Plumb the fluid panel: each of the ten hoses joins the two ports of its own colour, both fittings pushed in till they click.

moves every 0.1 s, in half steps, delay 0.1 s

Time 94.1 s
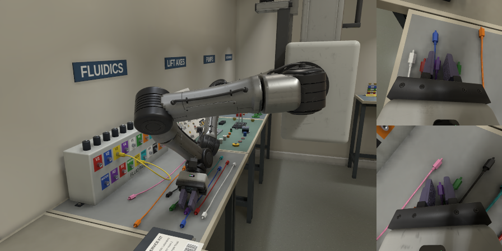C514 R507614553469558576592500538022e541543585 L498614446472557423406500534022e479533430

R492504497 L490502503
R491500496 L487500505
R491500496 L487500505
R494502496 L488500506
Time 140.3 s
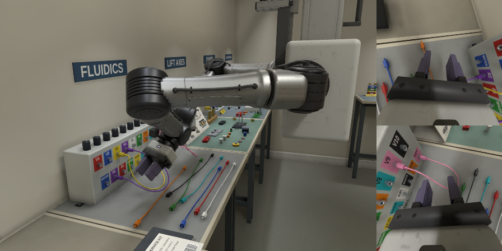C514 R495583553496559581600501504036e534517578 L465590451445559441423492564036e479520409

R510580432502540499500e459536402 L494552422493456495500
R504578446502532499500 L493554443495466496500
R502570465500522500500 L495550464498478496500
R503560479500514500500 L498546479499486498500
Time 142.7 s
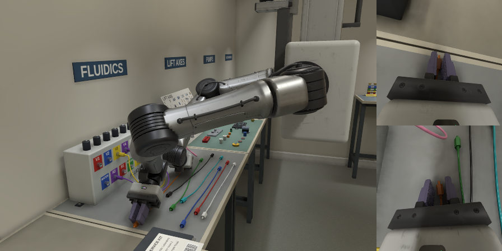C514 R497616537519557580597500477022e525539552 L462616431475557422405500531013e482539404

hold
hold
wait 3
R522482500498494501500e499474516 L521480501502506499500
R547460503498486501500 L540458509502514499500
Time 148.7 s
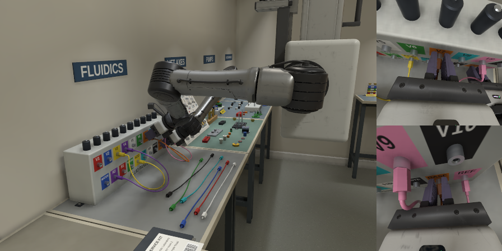C514 R470604576424558529535500594013e557529604 L458584545423557530536500593013e487517461

L502500499500500500500
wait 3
R504500498500500500510 L502500499500500500510
R504500498500500500509 L502500499500500500509
hold
hold
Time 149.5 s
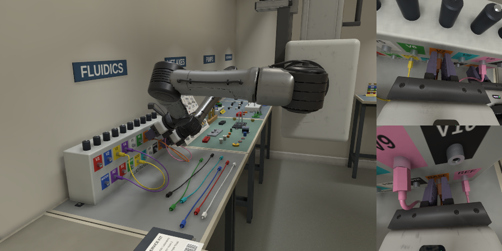C514 R470604576423557529535500594016e557529604 L458584545423557530536500593018e487517461

hold
hold
R508492498 L508494494
R530470489499504498500 L528476481500498500500
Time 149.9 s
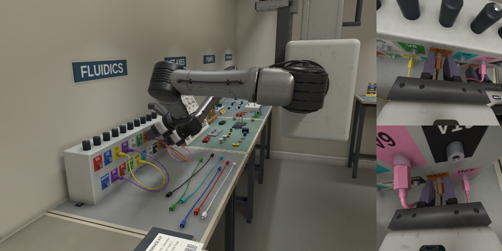C514 R470604576423557529535500594022e557529604 L458584545423557530536500593022e487517461

R551446481499508498500 L546464458499492498500
R565428474500518500500 L553466424499484498500
R569424472500528500500 L547480393498474496500
R563430474499538498500 L529498373498464496500
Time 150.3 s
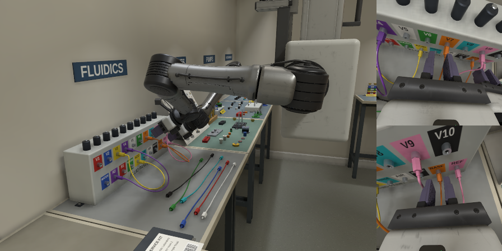C514 R481593572426558535543500590022e561524608 L467578534422558524529500596022e485512455

R560444485499548498500 L515508367500456496500e483498444
R563462497500554500500 L509508368501448497500e485502449
R570478505500558500500 L509502376499442498500
R573496510500562500500 L510502387499438498500
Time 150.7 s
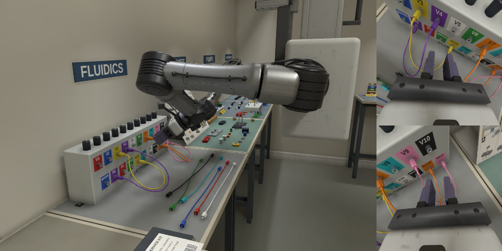C514 R494582570442558557570500571022e560520607 L471578508420559499498499600022e481510443

R573508515500562500514e486526489 L511504398499438498514e493512470
R571516516500562500500e486524489 L511508407497440499500e499496489
R570522514499562498500e478508484 L514516417498440501500e502486504
R568528510499562498500e469490475 L515524427498442501500e503484510
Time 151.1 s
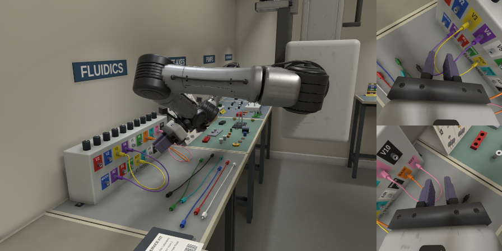C514 R509584573471559576594501535028e557524605 L473580487428560466457500590023e480512437

R565536509502562499500e469488475 L517538437498444501500e503502514
R564542508502562499500e471492474 L522550451498448501500e502530517
R564550506502562499500e475500477 L527564466496454502500e504536529
R555556503502556499500e475508477 L530576480496460502500e504550538
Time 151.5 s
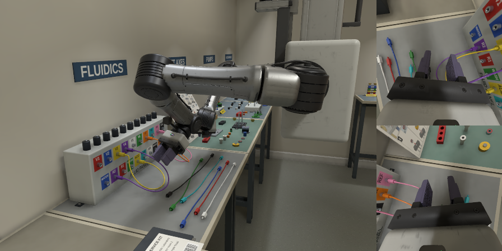C514 R523592575506558581600500493036e552522600 L477588476445559441427500568036e480512440

R546562501502546499500e486528485 L529578494499468503500e508558534
R531562500500532500500e495544491 L521576498498478501500
R520556499500520500500e499542494 L513564500500488500500
R509546500500510500500 L506550499500494500500
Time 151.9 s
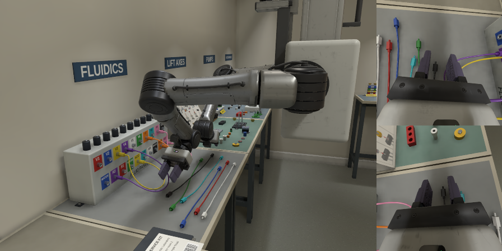C514 R531604575529558576593500464036e549527597 L482603474457557430414500552036e482523446

R502532499 L500532500
R500516500 L500516500
R500504500
hold
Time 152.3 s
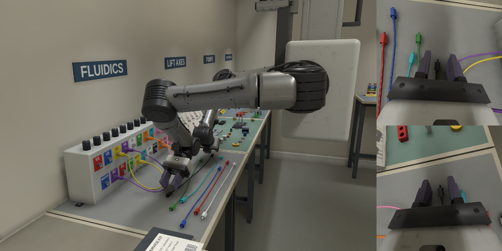C514 R532609575531557576592500462036e548532596 L483609474459557429414500550036e483530448

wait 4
R497500499
hold
hold
hold
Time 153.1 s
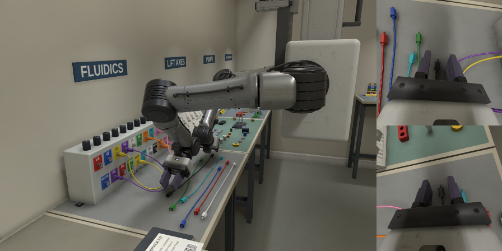C514 R531609575531557576592500462036e548532596 L483609474459557429414500550036e483529448

R499508498500498500492 L500510500500498500486
R497518495499496498500 L500520500500494500500
R497528495499496498500 L500528500
R499528498 L501528502
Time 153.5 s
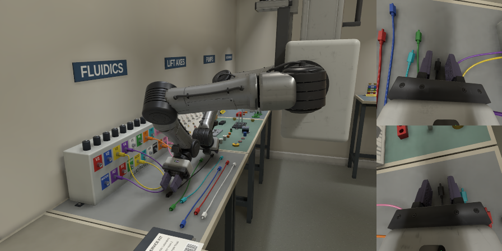C514 R531612574530557576593499463036e548533595 L482612474460557428412500548026e483531448

R501524502 L501524502
R501516502 L501516502
R500508500 L498508501
hold
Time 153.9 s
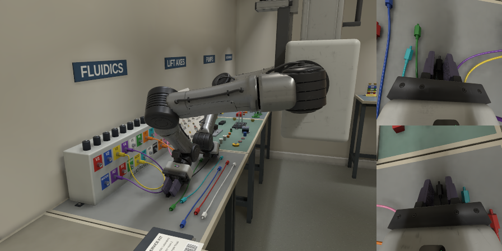C514 R531616574530557576593499464028e547537594 L483616474460557428412500548022e484535449

R497502499
R497502499500500500472 L499502498500500500478
hold
hold
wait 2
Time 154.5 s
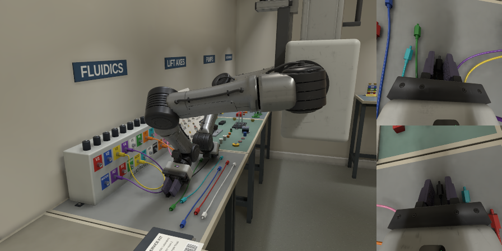C514 R531616574530557576593500464022e547537594 L483616474461557428412500548022e484535449

hold
R504502498
hold
hold
hold
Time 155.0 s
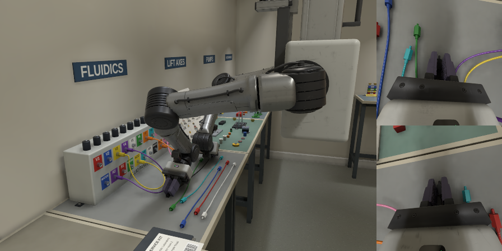C514 R530616574530557576593500464013e547537594 L482616474461557428412500548013e484535449

R499474498498494501500 L499472498500504500500
R494444496499488503500 L496440497502510499500
R478418496499472507500 L490412498504522498500e486418480
R465412493500458509500 L485402501504534498500
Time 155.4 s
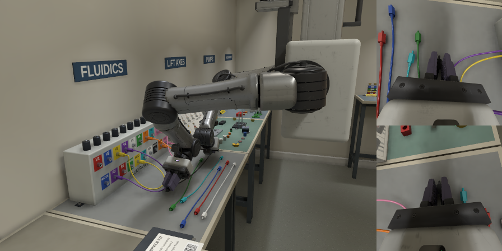C514 R530609574524558578595501469013e548533595 L482608474457558431415500552013e483531447

R459414494498448510500e498416505 L485406514503544496500
R458424497499446512500 L485420532501546497500
R455434505500446513500 L486434556500546500500
R454440510499446516500 L488444578500548500500
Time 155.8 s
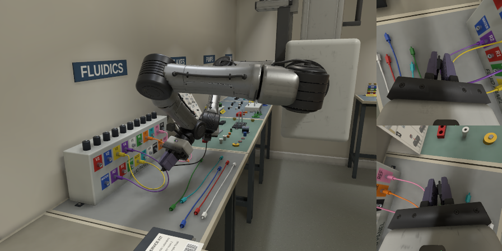C514 R521592573490560580599509506013e548517597 L479590478439560447434500576013e481512444

R454444515496446518500 L490452595500550500500
R452446516494446519500e565464548 L492458607500550500500
R452450516493448517500e582492559 L495466617501548502500
R452452516492450515500e593510563 L497474625501546502500
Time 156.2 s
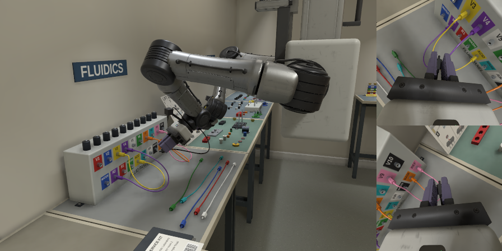C514 R511581575455558567589521541013e556506603 L477581498425560471464500593013e485503451

R452456516492452515500e599520562 L500482628501544502500
R452460516492454515500e593530551 L501488630501544502500
R452466516491456513500e586536541 L503498629501544502500
R451468514490456512500e575520532 L502508627499544503500
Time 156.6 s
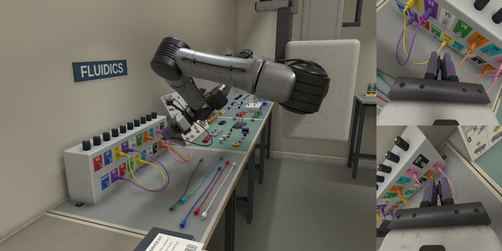C514 R501572578430555545568532566013e575509615 L477577524419559496495500600013e490501463

R446476512491456509500e553506520 L504522626501542502500e518550545
R444484509492458506500 L504536622501542502500e509576531
R446508508491462505500 L500558606501538502500e507600528
R454532506493470504500 L495576588501532502500e514606522
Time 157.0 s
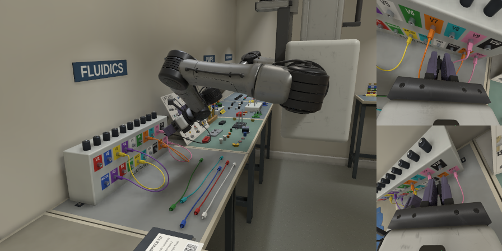C514 R490567580417553518543539581013e586511620 L477582550421558520525501597013e495510473

R463562507495482503500 L491590556503518501500e511614508
R471578506497492499500 L483592529502508499500e512606501
R467570506 L471574513
R458548506 L461550511
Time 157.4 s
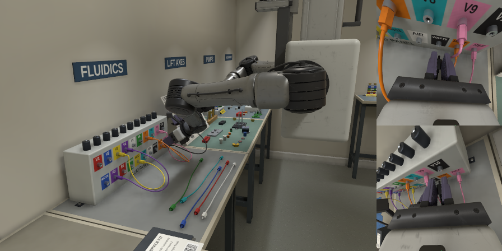C514 R483580581415553507532542585013e584517619 L475599561423557529536500593013e497531477

R459526507 L461526511
R469510505 L471512508e504524500
R485502501 L487506505
hold
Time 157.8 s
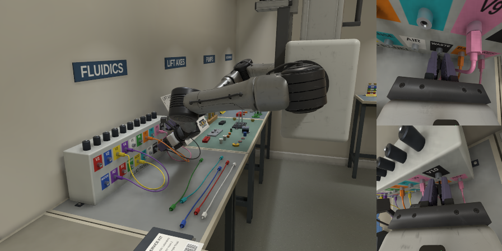C514 R476584583415553507533542585013e577521617 L468604563423557529536500593013e499538478

R500500500
L500500500
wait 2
R495500503499500503500 L495500503
R489502505 L488500504
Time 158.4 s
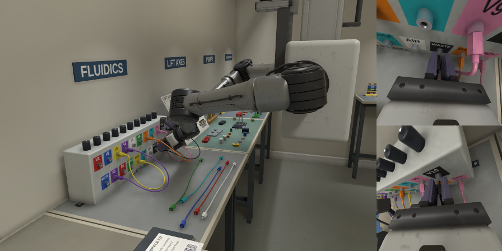C514 R475584582415553507533542585013e576521616 L468604563423557529536500593013e499539477

R488502506 L483500506501500502500
R488502506 L479498506
R485500505 L471496506502500504500
R481500507 L462492508
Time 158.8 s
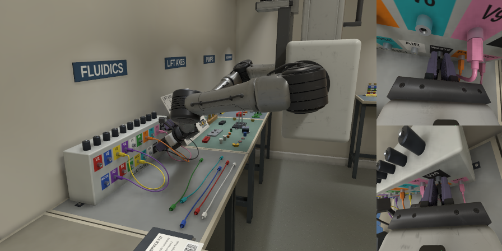C514 R474584583414551506532543585013e576522616 L466604564423557529536500593013e500539478

R479500508 L454488510503500505500
R478500509 L447486511504500507500
L447486511
R478500509
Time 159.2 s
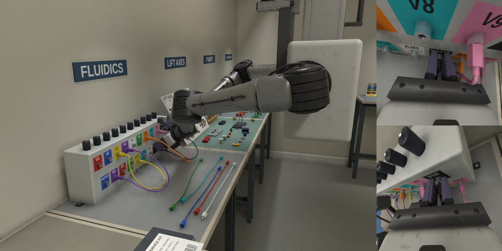C514 R474584583415552506532543584013e575521616 L465604564424557530537500593013e500539478

R471498513501502502500 L457490508503498505500
R464494518502500504500 L464494509
R457490522503500505500 L472496507502498504500
R455486523504502507500 L479500508500498500500
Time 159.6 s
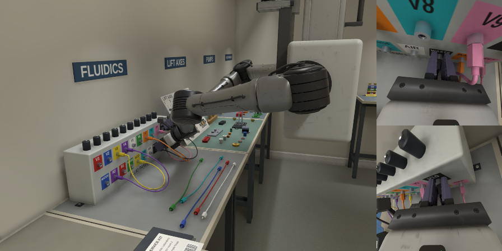C514 R472584584414552505531543585013e574521615 L465604564423557530536500593013e500540478

R454486524
R455486523 L481502507
R466490517505506506500 L487502505
R480494510505506504500 L495502503
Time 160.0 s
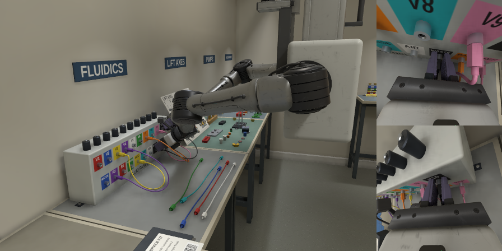C514 R472584584415552504531543585013e574521615 L465604564423557530536500593013e500540478

R493498504502504504500 L500502500
R502500499 L505502497
R504502498
hold
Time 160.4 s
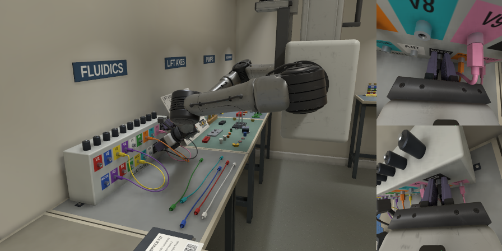C514 R472584584415552506532543584013e575522616 L465604564423557530536500593013e500540478

hold
L502502499500500500500
hold
hold
hold
L502500499500500500500
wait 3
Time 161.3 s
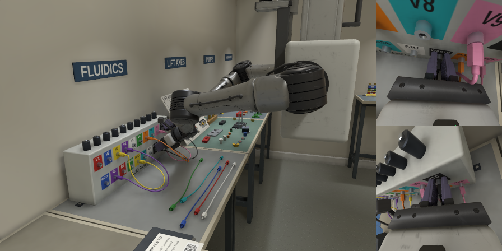C514 R472584584414551507532543584013e575522616 L465604564423556530536500593013e500540478

R504502498501500497510 L502500499500500500510
R504502498501500497509 L502500499500500500509
hold
R504500500500500500500
R507494501 L504496498499498498500
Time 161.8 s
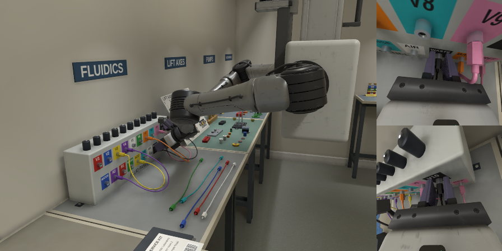C514 R473585583415552507532542585023e575522616 L465604564423556530537500593023e500540478

R527480500500502500500 L521476489499496498500
R555468499500504500500 L541450475499494498500
R581466501503512496500 L547422456500486500500
R595476505504522495500 L538406438500478500500
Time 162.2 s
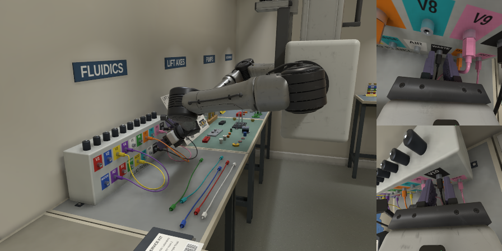C514 R479581583415552508534542584022e580520618 L469599562423557528535500594022e497536476

R594494508505534493500 L519402418500466500500
R587510507507542492500 L505414401499456498500e469442457
R574520500510546488500e486506498 L501442383499452498500e471460452
R564522494512548487500 L502466368499450498500
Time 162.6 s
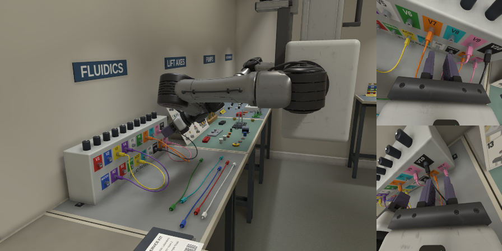C514 R497579585421555527552537576022e590519621 L475581546419557512514500599022e491524468

R553522489512550487500 L505490360499450498500e471486443
R544524484511550486500e429520476 L508508361499450498500e478466453
R540524482508548485500e425522468 L510516360500450500500e487446466
R535520480509548487514e427522468 L509518363500450500514e491440469
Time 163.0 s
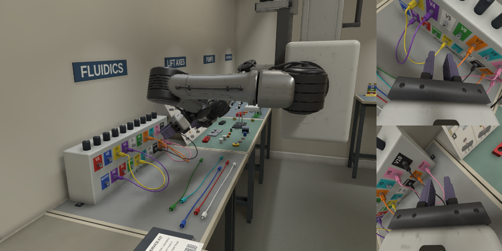C514 R509583583440558555578526557022e580522618 L476577519420558484480500598022e485519456

R533524476508548485500e430532464 L510526362499450498500e492450466
R531526473505548484500e432532459 L512530361499450498500e487478453
R528526468503548485500e429522453 L514536365499450498500e484496447
R525530460503548485500e423510445 L518542367499448498500e485506445
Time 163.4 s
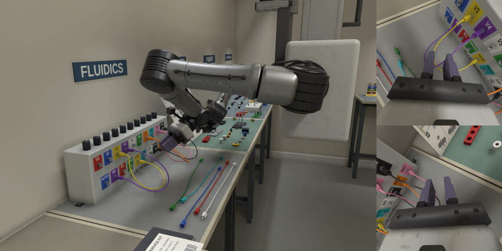C514 R516588579468560574595515529028e566528611 L478582491430559459449499586022e483509448

R521534449504550487500e408496430 L522548372498446501500e484524443
R518538439504552487500e407496419 L525556377498444501500e484544434
R513542433503550489500e418508418 L527564394498446501500e486556442
R507548434502544490500e438526426 L526568415498454501500
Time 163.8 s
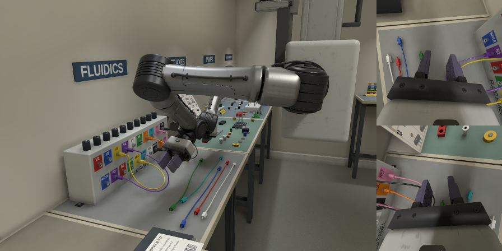C514 R521594569501559581600506494036e549528597 L482591466450558436421500562036e480514436

R500554453501532493500e452524437 L523566443498466501500
R494552471500520496500e466518450 L516560465497478499500
R490544489499510498500e474506462 L507550483499488498500
R492532497e482498473 L502534495
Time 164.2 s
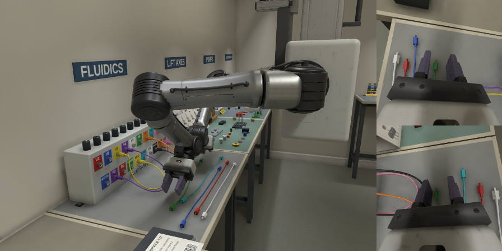C514 R521605559524557579596501471036e538533584 L487604452468557424408500539036e479525430

R494516501e487490484 L499518498
R498506501500500500500e494494492 L500506500
hold
hold
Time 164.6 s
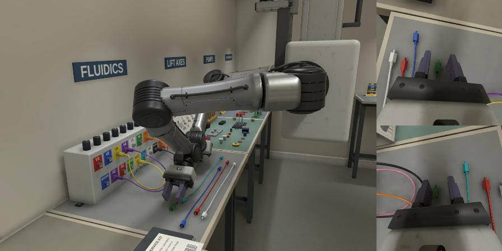C514 R520609558525557578595501469036e535532580 L487609451469557424407500538036e479528430

R492508502500500500486 L499510503501500502492
R485516505 L498520505
R483526506500502500500 L498528505
R487528505 L499528503
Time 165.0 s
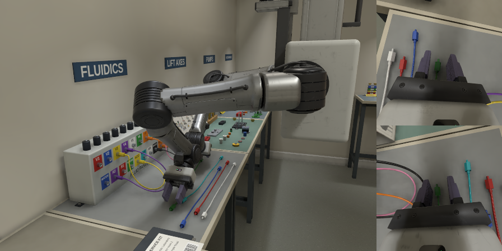C514 R519611559526557578595501469030e535533579 L487611452469557424407500538035e479530430

R490526503 L501524502
R496520500 L500518500
hold
R500504500
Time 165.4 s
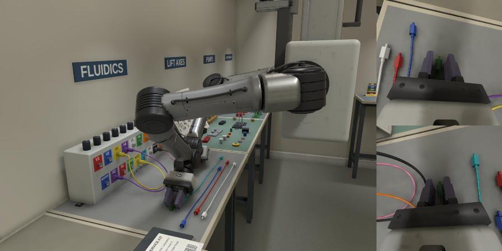C514 R517616559526557578595500468022e535536577 L487616452469557424407500538028e480533432

R500502500500500500478 L500502500500500500472
hold
hold
hold
L500502500
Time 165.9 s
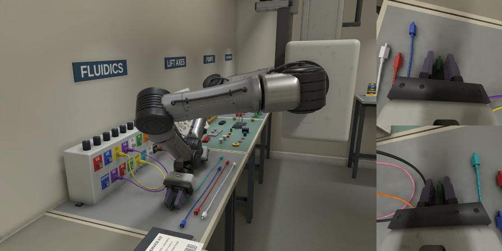C514 R517616559527557578595500468018e535537577 L487616452469557424407500538021e480534432

hold
hold
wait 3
R496472502499494503500 L495472503503506501500
R496438505497486504500 L493440508504514500500
